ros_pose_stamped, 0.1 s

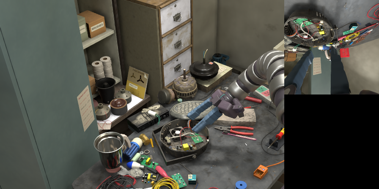R 620 278 157, -12 74 -67, -99 -15 2, 75. Camera -691 464 1296, 81 2 -58, -4 -100 -8
pose: {position: {x: 0.6205, y: 0.2775, z: 0.1572}, orientation: {x: -0.688, y: 0.600, z: 0.315, w: 0.260}}
gripper: {position: 0.0749}

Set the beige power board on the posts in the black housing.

finished: true
